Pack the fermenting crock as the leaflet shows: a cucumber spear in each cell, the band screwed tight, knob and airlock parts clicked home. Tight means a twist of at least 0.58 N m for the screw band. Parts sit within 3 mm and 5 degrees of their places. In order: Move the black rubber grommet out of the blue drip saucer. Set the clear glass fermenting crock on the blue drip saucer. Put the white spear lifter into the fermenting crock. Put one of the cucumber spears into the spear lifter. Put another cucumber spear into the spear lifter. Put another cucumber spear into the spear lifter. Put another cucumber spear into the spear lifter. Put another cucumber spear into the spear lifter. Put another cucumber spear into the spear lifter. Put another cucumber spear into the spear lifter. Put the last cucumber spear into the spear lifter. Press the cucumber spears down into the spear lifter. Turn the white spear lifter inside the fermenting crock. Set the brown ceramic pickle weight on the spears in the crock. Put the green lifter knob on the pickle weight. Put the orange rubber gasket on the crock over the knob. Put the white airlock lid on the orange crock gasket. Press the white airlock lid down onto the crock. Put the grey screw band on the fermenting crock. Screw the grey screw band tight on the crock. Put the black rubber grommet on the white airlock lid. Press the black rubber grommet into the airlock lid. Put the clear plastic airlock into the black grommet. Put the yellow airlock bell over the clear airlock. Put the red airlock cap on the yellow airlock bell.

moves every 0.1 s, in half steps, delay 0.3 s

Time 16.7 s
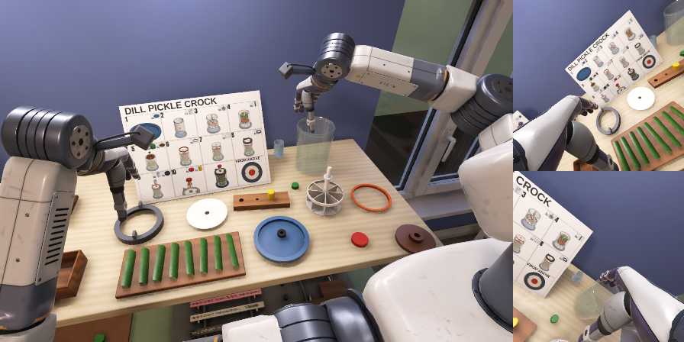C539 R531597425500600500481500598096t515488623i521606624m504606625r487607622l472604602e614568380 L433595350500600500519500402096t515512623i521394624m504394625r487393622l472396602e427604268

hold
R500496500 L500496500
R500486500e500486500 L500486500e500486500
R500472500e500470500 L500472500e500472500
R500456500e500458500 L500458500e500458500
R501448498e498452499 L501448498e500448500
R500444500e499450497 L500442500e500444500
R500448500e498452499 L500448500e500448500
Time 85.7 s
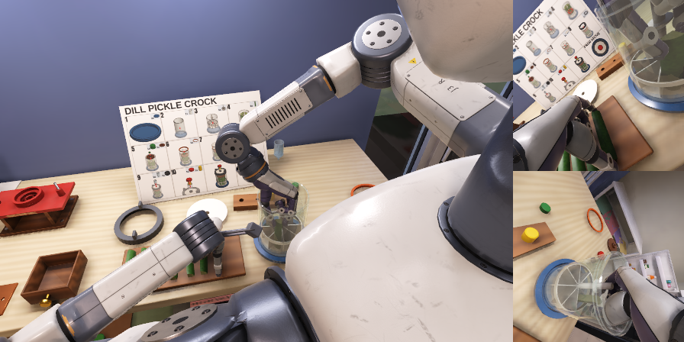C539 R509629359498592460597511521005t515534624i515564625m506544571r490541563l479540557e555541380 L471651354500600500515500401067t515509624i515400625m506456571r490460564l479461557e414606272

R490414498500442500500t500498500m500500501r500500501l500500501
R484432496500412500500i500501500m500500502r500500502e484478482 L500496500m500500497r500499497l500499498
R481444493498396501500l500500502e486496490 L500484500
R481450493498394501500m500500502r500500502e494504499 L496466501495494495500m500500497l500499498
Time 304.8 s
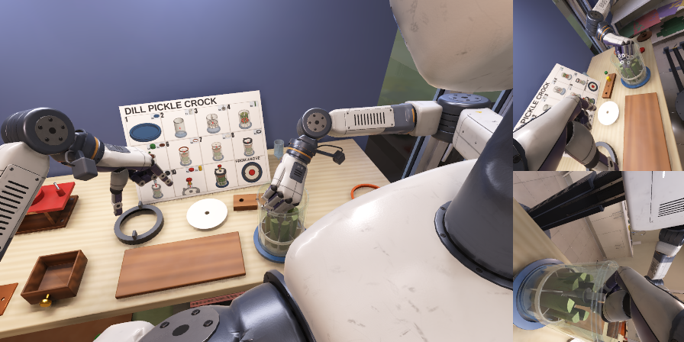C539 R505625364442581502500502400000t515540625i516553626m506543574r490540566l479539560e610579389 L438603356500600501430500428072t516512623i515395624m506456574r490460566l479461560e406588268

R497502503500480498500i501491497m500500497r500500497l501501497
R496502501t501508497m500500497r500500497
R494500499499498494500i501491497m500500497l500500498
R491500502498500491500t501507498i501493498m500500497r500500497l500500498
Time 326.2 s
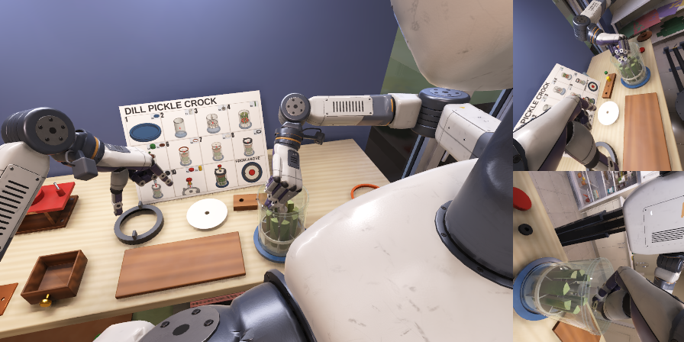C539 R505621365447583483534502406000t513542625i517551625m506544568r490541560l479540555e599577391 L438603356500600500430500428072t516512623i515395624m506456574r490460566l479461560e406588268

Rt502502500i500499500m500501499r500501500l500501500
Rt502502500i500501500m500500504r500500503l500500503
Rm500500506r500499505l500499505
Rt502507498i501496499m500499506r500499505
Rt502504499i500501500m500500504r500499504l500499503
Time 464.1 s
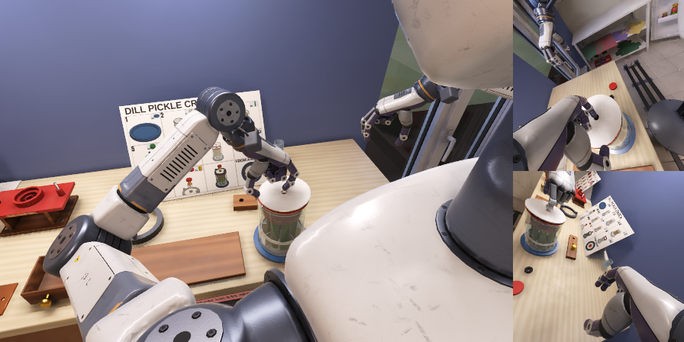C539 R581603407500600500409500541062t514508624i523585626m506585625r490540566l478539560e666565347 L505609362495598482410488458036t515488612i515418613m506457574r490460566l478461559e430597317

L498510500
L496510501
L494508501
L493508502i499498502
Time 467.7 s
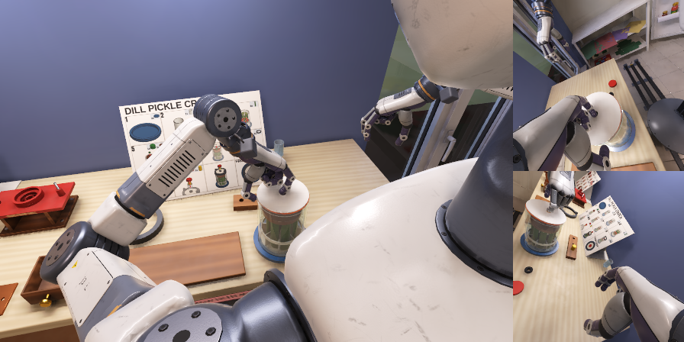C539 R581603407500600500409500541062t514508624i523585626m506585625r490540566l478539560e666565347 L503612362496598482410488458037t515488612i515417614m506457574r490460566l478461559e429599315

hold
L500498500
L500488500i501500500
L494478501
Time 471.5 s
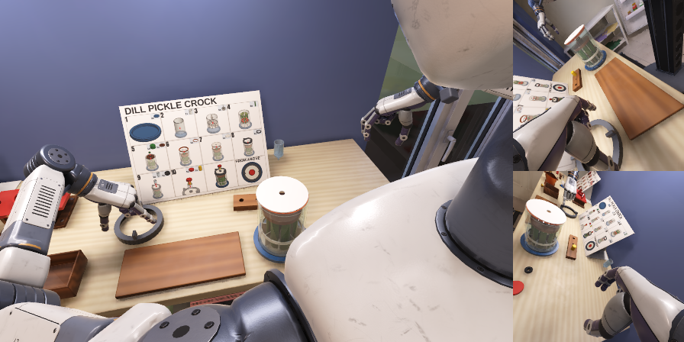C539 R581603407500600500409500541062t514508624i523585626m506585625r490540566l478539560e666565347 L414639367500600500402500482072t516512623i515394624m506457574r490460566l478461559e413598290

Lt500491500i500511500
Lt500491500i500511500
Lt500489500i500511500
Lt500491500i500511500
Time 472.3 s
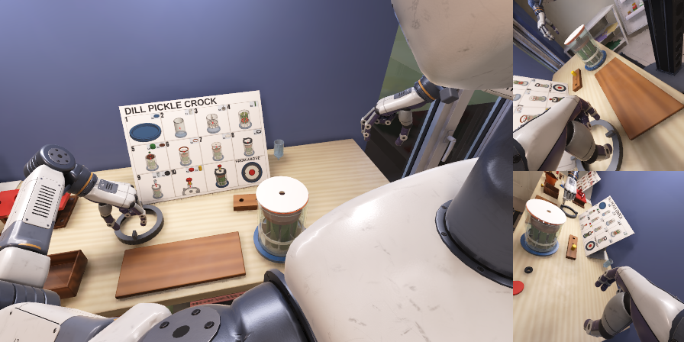C539 R581603407500600500409500541062t514508624i523585626m506585625r490540566l478539560e666565347 L414639367500600500402500482030t516484625i515422626m506457574r490460566l478461559e413598290

Lt500495499i500504499
Li500503499
Lt500496499i500507499m500500498r500500499l500500499
Lt500499500i500499500m500499500r501500500l501500500
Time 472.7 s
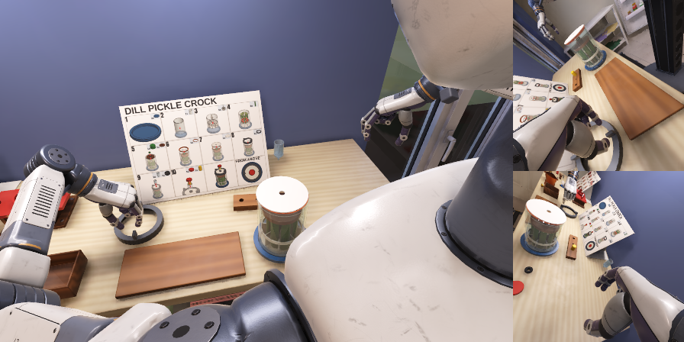C539 R581603407500600500409500541062t514508624i523585626m506585625r490540566l478539560e666565347 L414639367500600500402500482013t515474625i515434625m506457574r490460566l478461559e413598290

Lt500495499i500503499m500500499r500500498l501500499
Lt499500500i500499500m500500501r500500501l500500501
Lt500496499i500504499m500500499r500500499l500500499
Lt500496499i500504499m500500497r500500497l500500497
Lt500502501i499496501m500500501r500500501l500500501
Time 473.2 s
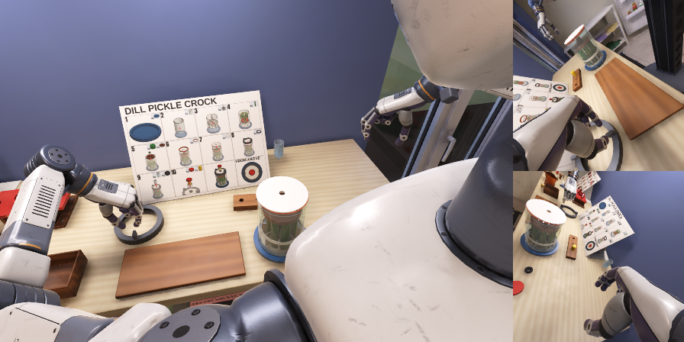C539 R581603407500600500409500541062t514508624i523585626m506585625r490540566l478539560e666565347 L414639367500600500402500482008t515470624i516438624m506456573r490460565l479461559e413598290

L500504500t500499500i500499500m500500501r500500501l500500501
L502514499t499503501i499496501m500500502
L502526499t500502501i500498501m500500501r500500501l500500501
L502538499
L500542498
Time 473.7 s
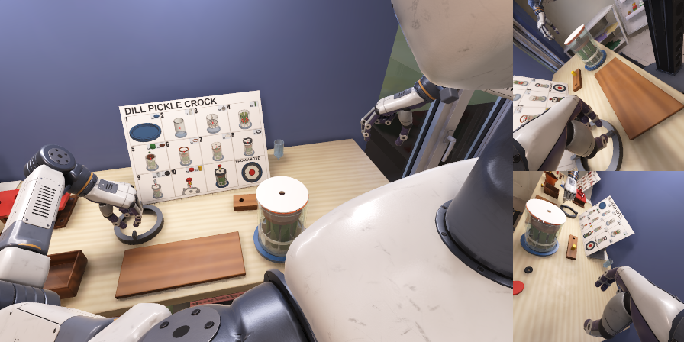C539 R581603407500600500409500541062t514508624i523585626m506585625r490540566l478539560e666565347 L414639367500600501402500482007t515469624i515438624m506456573r490460565l479461559e413598290

L500536498
L500522500
hold
hold
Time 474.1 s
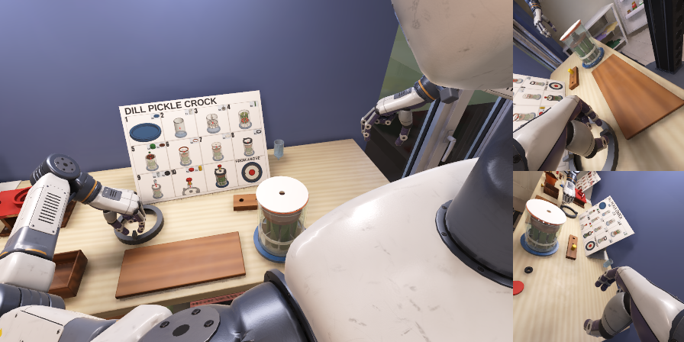C539 R581603407500600500409500541062t514508624i523585626m506585625r490540566l478539560e666565347 L415645366500600500402500482010t515471625i515435625m506456574r490460566l478461560e414600289

hold
hold
hold
hold
hold
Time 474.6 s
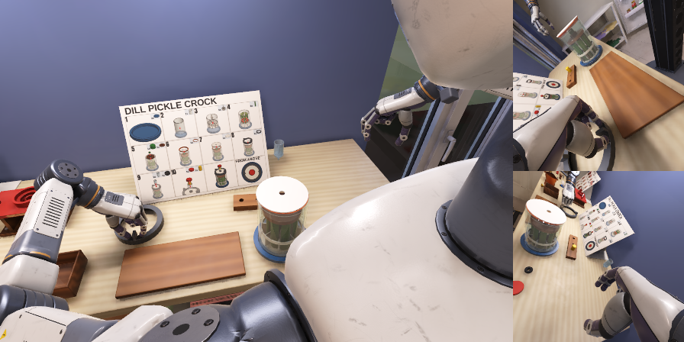C539 R581603407500600500409500541062t514508624i523585626m506585625r490540566l478539560e666565347 L415648366500600500402500482010t515471625i515435625m506456574r490460566l478461560e415601289

L500500500498500501500
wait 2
Lt500493500i500505500
hold
Lt500493500i500505500
Lt500494500i501506500
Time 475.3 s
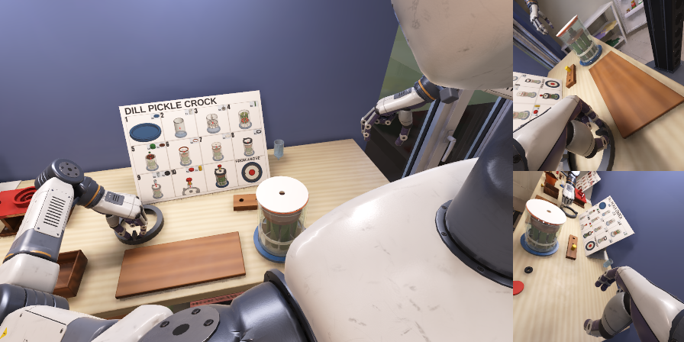C539 R581603407500600500409500541062t514508624i523585626m506585625r490540566l478539560e666565347 L415648366499600499402499482010t515471625i515435625m506456574r490460566l478461560e415601290

Lt500494500i501505500
Lt500494500i501506500
Lt501494498i501506498
L500502500t501486494i502513494m500500497r500500498l501500498
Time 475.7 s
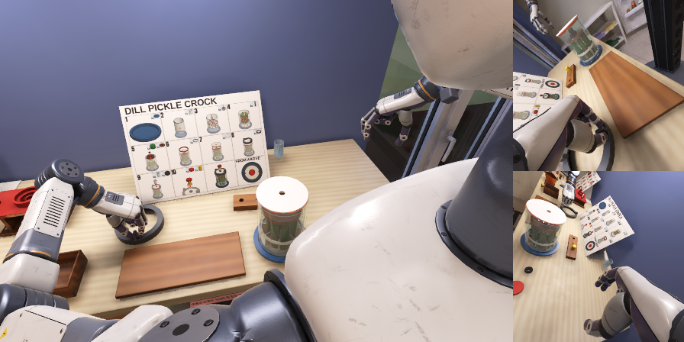C539 R581603407500600500409500541062t514508624i523585626m506585625r490540566l478539560e666565347 L415648366499600499402499482000t515463625i516441626m506456574r490460566l478461560e415601290

Lt502479490i503520490r500500497
Lt502478490i503521490m500500497l501500497
Li504521491m500500497r500500497l501500497
Lm500500497r500500497
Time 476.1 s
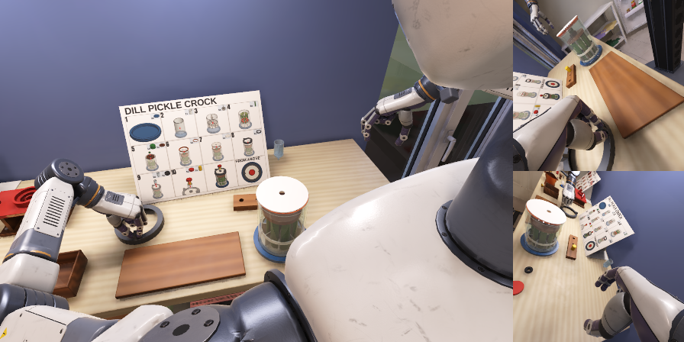C539 R581603407500600500409500541062t514508624i523585626m506585625r490540566l478539560e666565347 L415648366499600499402499482000t515462625i516443626m506456574r490460566l479461559e415601290

Lm500500497r500500497l500500498
Lt507479492m500500497r500500497l500500498
hold
Lt508479491m500500497r500499497l500499498
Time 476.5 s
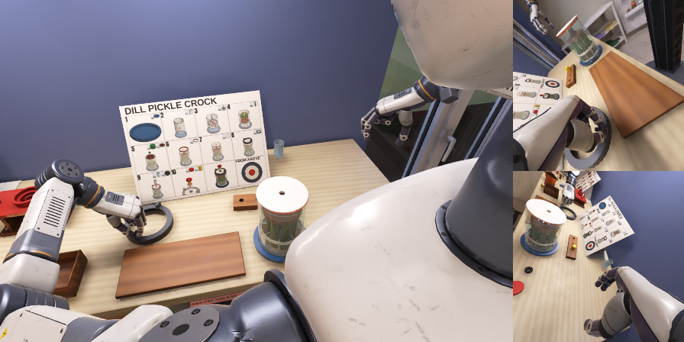C539 R581603407500600500409500541062t514508624i523585626m506585625r490540566l478539560e666565347 L415648366500600499402499482000t512460624i518444625m506456569r491460562l479461556e415601290

hold
Lt508478491i503519492m500500497l500499498
L500492500m500499498r499499499
L502480500
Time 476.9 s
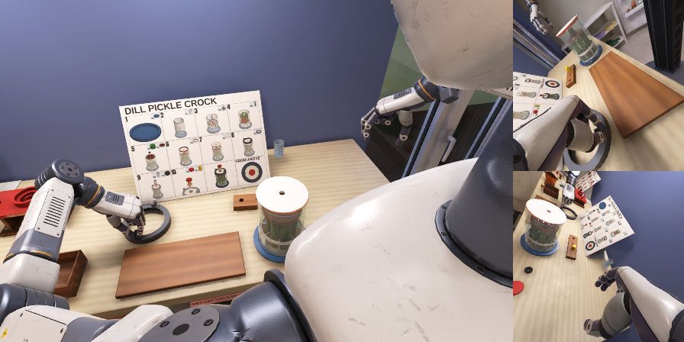C539 R581603407500600500409500541062t514508624i523585626m506585625r490540566l478539560e666565347 L415648366500600499402499482000t512461624i516444625m507456566r491460559l479461554e415601290

L516464504502496500500i499521490m500499499r499499499l500499499
L541450510502488500500
L568434517502480500500
L589422522502474500500t508479492i502521491r500498499
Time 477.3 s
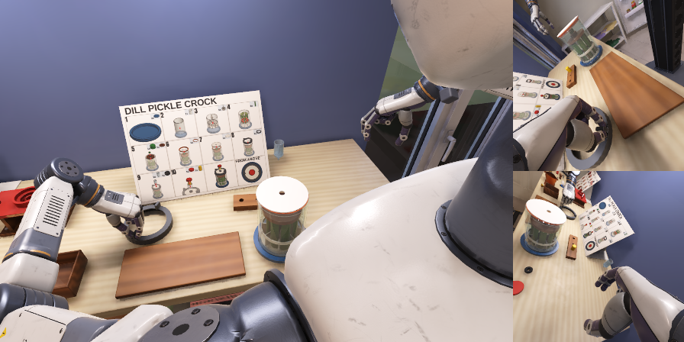C539 R581603407500600500409500541062t514508624i523585626m506585625r490540566l478539560e666565347 L415647366500600499402499481000t515460624i522444626m507455563r490459557l479460552e415601290

L601414525501470502500
L605412526503468503500t509478491i504520491e495486505
L605410526504468501500
L603410525504468501500t503479491
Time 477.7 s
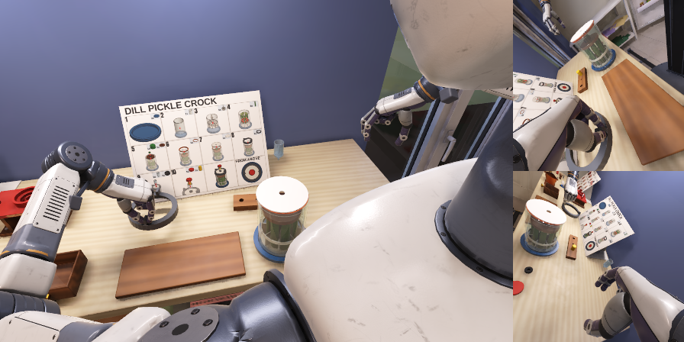C539 R581603407500600500409500541062t514508624i523585626m506585625r490540566l478539560e666565347 L427635369499600501405499470000t514460624i516444625m507455563r490458556l478459551e413600287

L607410526502468500500
L607412524502468500500t500479491
L611420517504468501500
L617430508503468503500
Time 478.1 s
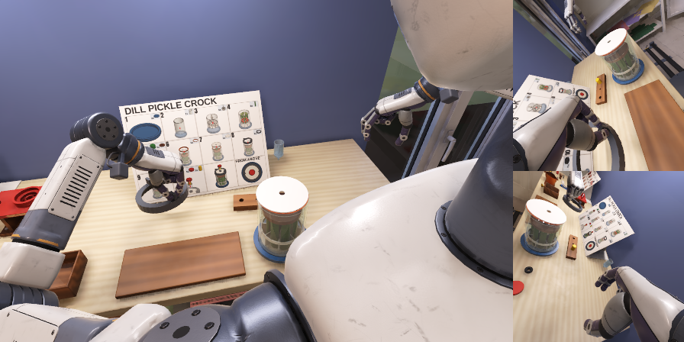C539 R581603407500600500409500541062t514508624i523585626m506585625r490540566l478539560e666566348 L447617375496600502413498450000t520460624i516444625m507455563r490457556l478459551e413597290

L626446492503466503500t499479491
L631464477504466501500
L633482463504466501500
L632494456502468500500
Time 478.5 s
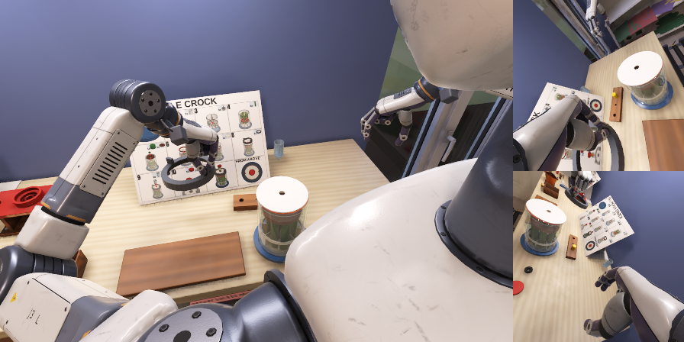C539 R581603407500600500409500541062t514508624i523585626m506585625r490540566l478539560e666566348 L469601378494600503426497433000t520460624i516444625m507455563r490457556l478459551e417593302

L633498452502468500500
L633500452502468500500
L627498453501470502500t499480491i504522490e577448587
L616500456501472502500e571412579
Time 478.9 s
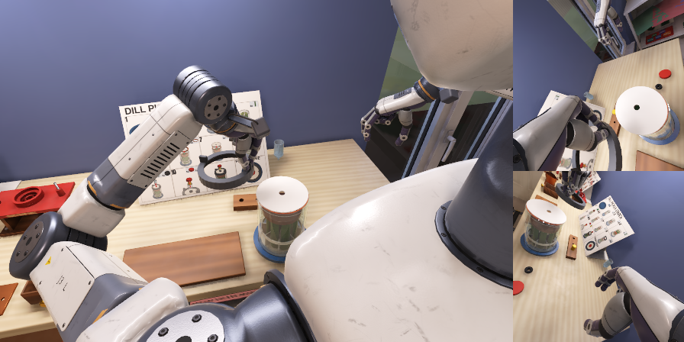C539 R581603407500600500409500541062t514508624i523585626m506585625r490540566l478539560e666566348 L495596372492600504443498418000t518460624i516443625m507455563r490457556l478459551e425590315

L589506466501478502500e554404558
L550520481500488500500e524440529
L518520492e504468507
Le496490499
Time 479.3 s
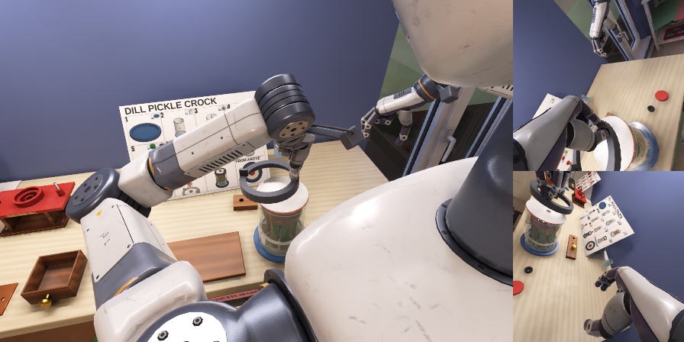C539 R581603407500600500409500541062t514508624i523585626m506585625r490540566l478539560e666565348 L520596363490599503461499408000t518460624i517443626m507455563r490457556l478459551e439581332

L498502500
L500500500500500500500
hold
Re500488500 L500500500
